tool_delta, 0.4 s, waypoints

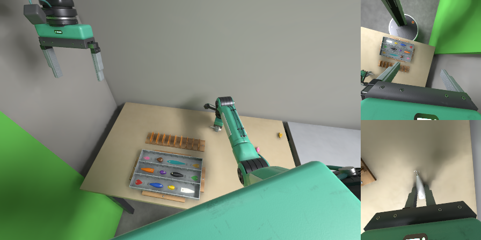R 224 795 588, 0 100 0, 35 0 94, 20. L -281 268 384, -5 96 -28, -100 -3 9, 110. Base. Head -19 50. Camera 1648, 0 77 63, 100 0 0

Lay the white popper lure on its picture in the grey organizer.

R499499491500500500498 L500500500 B500500500
